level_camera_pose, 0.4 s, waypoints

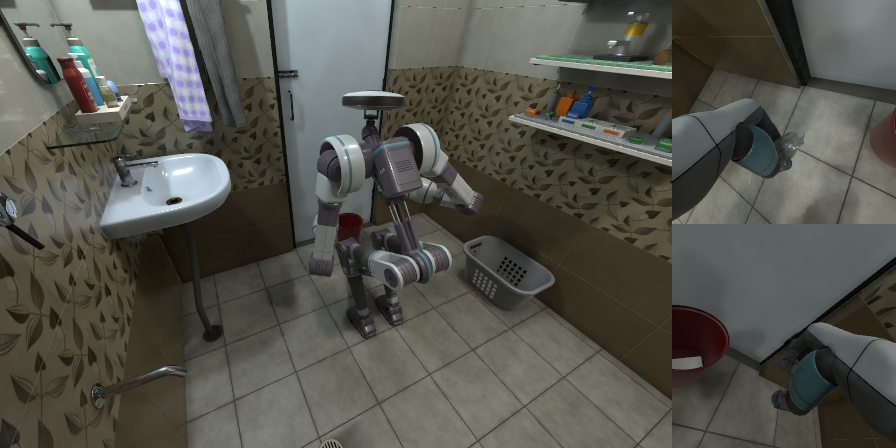R 341 991 1655, 13 98 12, -30 -8 95, 40, tips 21 28 153, 30 89 155, 6 88 154. L -58 1115 1415, 37 92 -8, 91 -38 -18, 0, tips 20 -48 153, 25 -69 155, 9 -55 81. Base. Camera 1417, 0 59 81, 100 -1 0
R585748664513598512470492595040t500500500i500500500m500500500 L486779604537592492591462482000t500500500i500500500m500500500 B500500500

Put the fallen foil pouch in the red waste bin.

L501776624540591491587459471000t502489497i501509497m500499499
